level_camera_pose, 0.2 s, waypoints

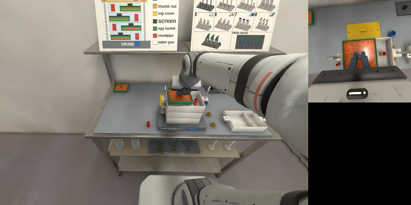R 127 346 440, 0 87 49, 100 1 -1, 12. Base. Head 1 43. Camera 572, 0 68 73, 100 0 0
R532586360500587549600501499012 B500500500 E500500

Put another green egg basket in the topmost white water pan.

R532588360500587549600500499000
